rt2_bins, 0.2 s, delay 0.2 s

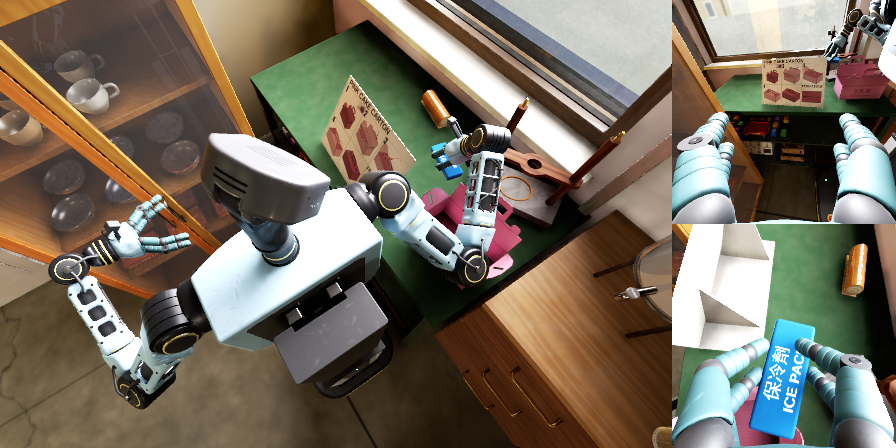R 178 -560 235, 52 -5 -85, -1 -100 6, 25, tips 19 -23 129, 19 19 129, -19 31 131, -19 -31 131. L 356 203 364, 16 -93 -32, -99 -13 -11, 112, tips 19 66 131, 19 -66 131, -19 -66 131, -19 66 131. Base. Camera -196 -9 1065, 40 -17 -90, -53 -84 -8

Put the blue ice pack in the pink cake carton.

0 126 130 130 128 128 134 199 128 128 128 128 128 128 128 128 128 128 128 128 128 128 128 128 128 128 0 128 128 128 128 128 128 128 128 128 128 128 128 128 128 128
